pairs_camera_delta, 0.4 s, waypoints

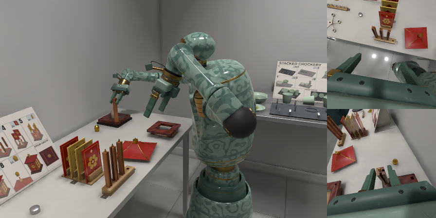R -295 -44 1595, -34 82 -46, -90 -13 42, 33. L -30 6 944, -41 85 34, 40 -17 90, 110. Base. Camera 649, -2 -94 -33

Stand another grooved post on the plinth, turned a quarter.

R: position x=+11 y=-44 z=+10 rotation rx=+0.0 ry=+0.0 rz=+0.2 | L: position x=+0 y=+0 z=+0 | base forward=+0 left=+0 turn_left=+0.0
